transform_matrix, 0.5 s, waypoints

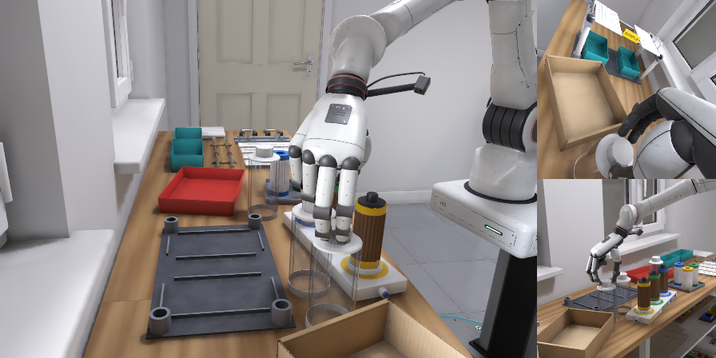R 663 216 194, -1 -2 -100, 67 75 -2, 48, tips 21 31 176, 34 100 178, 9 101 178, -14 61 81, -31 58 74. Base. Camera 1004 759 484, -35 -87 -33, -93 37 3
matrix: -0.747 0.665 -0.007 0.663 0.665 0.747 -0.018 0.216 -0.007 -0.018 -1.000 0.194; gripper: 0.048; thumb: 0.021 0.031 0.176; index: 0.034 0.100 0.178; middle: 0.009 0.101 0.178; ring: -0.014 0.061 0.081; little: -0.031 0.058 0.074
base: 0.000 0.000 0.000

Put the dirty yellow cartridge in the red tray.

matrix: -0.730 0.684 -0.008 0.611 0.684 0.730 -0.008 0.175 0.000 -0.011 -1.000 0.236; gripper: 0.073; thumb: 0.021 0.019 0.177; index: 0.034 0.113 0.178; middle: 0.009 0.114 0.178; ring: -0.014 0.056 0.093; little: -0.031 0.056 0.081
